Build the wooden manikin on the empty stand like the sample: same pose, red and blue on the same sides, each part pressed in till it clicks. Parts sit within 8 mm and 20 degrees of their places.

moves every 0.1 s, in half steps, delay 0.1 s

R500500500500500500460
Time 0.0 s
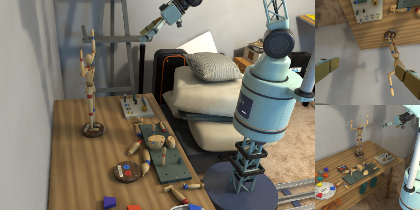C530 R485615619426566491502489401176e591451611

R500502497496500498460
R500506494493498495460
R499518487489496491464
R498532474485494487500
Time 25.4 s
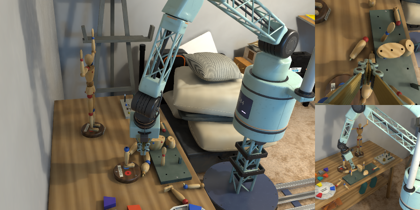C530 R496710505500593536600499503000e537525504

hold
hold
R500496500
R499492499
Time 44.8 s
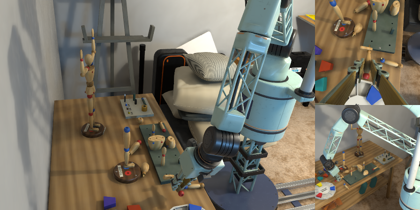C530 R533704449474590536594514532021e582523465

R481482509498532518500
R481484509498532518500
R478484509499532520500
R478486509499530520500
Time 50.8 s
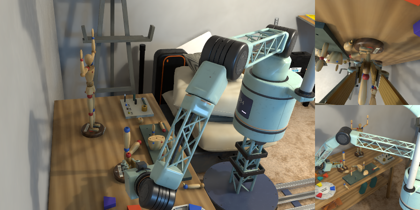C530 R484702471469542585406499466021e557578461

R499510501
R499504501
R500500500
R500496500
hold
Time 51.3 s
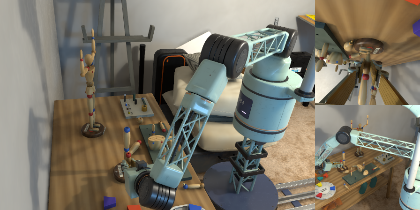C530 R484702471469544585406499466021e557576461

hold
R500496500500500500517
hold
hold
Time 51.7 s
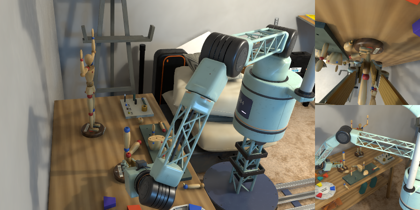C530 R484702471469544584406499466025e557575461

hold
hold
hold
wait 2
R505484487501500499507
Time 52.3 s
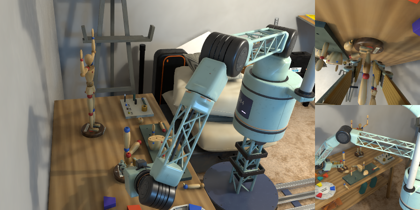C530 R484701471469544584406499466038e557575461

R510466475
R513452464499498499500
R514448462497492494500
R517454471498484486500
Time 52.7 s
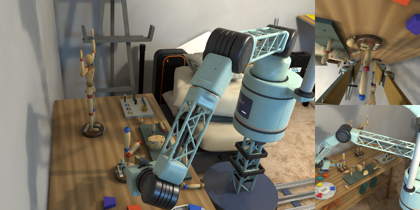C530 R486694465468545584406500465045e560571460

R516462482498478477500
R514470498498476474500
R515472505500476473500
R515476511498476472500
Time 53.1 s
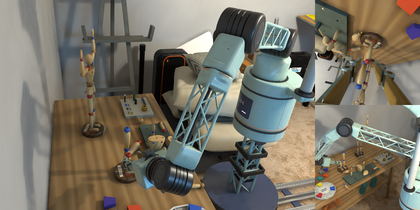C530 R490686462462551577415514449045e565556461

R515480513498476472500
R515484519498478472500
R515486522500478473500
R513488526498476472500
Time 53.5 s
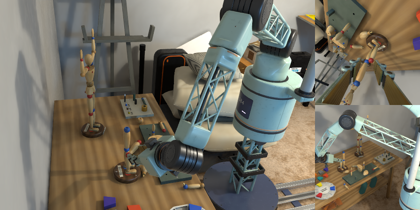C530 R493682466459559570431530434045e568540465

R514490530498476472500
R513490532498478472500
R513492532498478472500
R513494534497476473500
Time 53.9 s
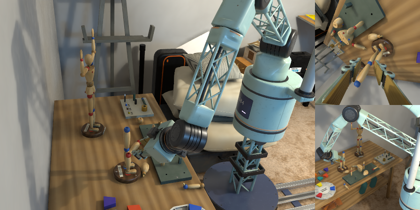C530 R496680472459567562453542423045e569526472

R511496536497476473500
R510496537497476473500
R507498540495476474500
R508500541494474473500
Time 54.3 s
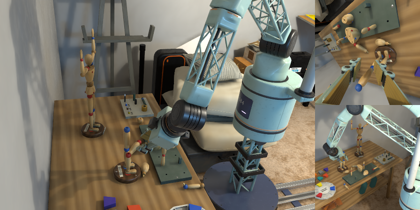C530 R498679480461576552478547415045e568514481

R508500541493474474500
R505502544493474474500
R505502544492474477500
R501504545491474478500
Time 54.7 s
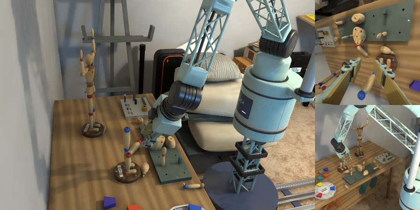C530 R500679489466585541505545411045e565504492

R501506545490472477500
R498508545488472478500
R498508548487472480500
R495510548487472482500
